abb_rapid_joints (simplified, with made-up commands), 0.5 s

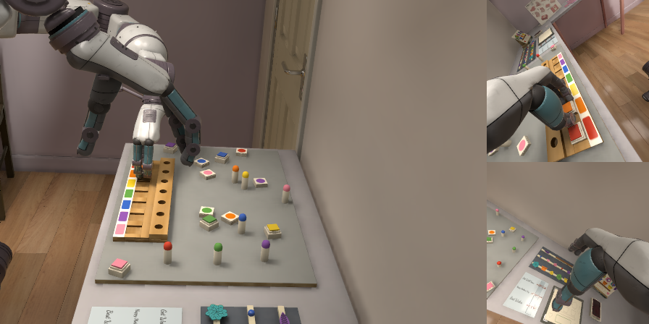R joints 42 94 14 108 90 -78 19, 616 -559 389, 0 0 -100, 100 0 0, 119, tips 21 -14 152, 30 130 154, 6 130 155. L joints 111 50 -94 119 94 -50 -25, 572 45 46, -1 2 -100, -1 100 2, 28, tips 21 -33 153, 34 -82 154, 9 -82 154. Torso joints 386. Base. Camera 691 -1272 722, 10 89 -44, 99 -7 8
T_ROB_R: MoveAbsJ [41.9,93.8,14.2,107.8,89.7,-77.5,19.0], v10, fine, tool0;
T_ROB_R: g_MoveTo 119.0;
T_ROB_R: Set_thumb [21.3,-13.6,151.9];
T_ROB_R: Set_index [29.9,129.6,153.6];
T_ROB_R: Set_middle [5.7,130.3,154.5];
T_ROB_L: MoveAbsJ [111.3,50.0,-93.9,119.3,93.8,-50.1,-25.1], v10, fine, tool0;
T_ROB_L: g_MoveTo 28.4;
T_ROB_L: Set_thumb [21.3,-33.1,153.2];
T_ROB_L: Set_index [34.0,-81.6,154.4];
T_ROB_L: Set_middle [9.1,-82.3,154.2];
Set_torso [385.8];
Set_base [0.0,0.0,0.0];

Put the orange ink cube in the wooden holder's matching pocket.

T_ROB_R: Set_thumb [21.2,-13.5,151.9];
T_ROB_L: MoveAbsJ [111.3,49.8,-93.9,119.3,93.6,-50.1,-24.8], v10, fine, tool0;
T_ROB_L: g_MoveTo 34.1;
T_ROB_L: Set_thumb [21.1,-29.4,153.4];
T_ROB_L: Set_index [33.9,-84.7,154.5];
T_ROB_L: Set_middle [9.4,-85.5,154.3];
Set_base [0.1,0.0,0.0];
